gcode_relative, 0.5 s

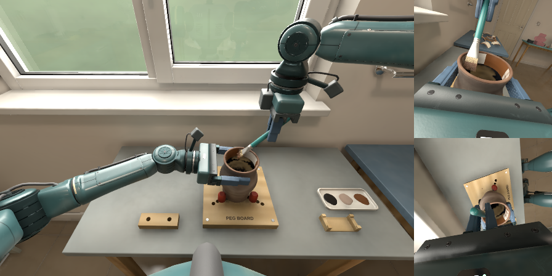R 455 -162 245, 0 0 -100, -99 10 0, 11. L 435 -96 150, -1 -99 -12, -100 1 0, 93. Base. Head 0 40. Camera 115 0 518, 77 0 -64, 0 -100 0

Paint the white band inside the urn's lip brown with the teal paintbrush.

T1 G91 G1 X-32.7 Y26.6 Z2.2 A0.3 B0.3 C8.5 S0.3
T2 G91 G1 X0.0 Y0.0 Z0.0 A0.0 B0.0 C0.0 S82.9
